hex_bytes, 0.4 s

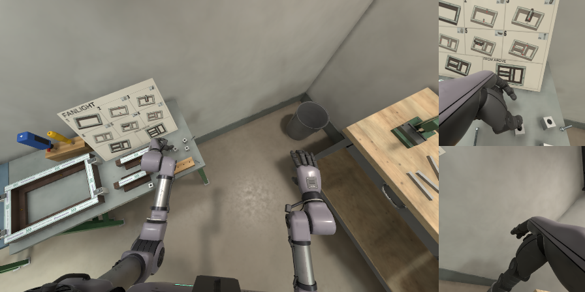R 310 648 163, 10 79 61, -8 -60 80, 96, tips 15 -12 123, 26 105 124, 5 106 125, -16 106 122, -40 102 103. L -269 784 315, 41 83 38, 81 -14 -57, 20, tips 15 -22 124, 23 -70 126, 5 -44 75, -11 -40 67, -27 -38 59. Base. Camera 845, 0 93 36, 100 0 0

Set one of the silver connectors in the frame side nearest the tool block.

8008008008008008000008008008008008008008008008008008008008008008007089308B98127FC7F0CA8800800800800800800800800800800800800800800800800800800
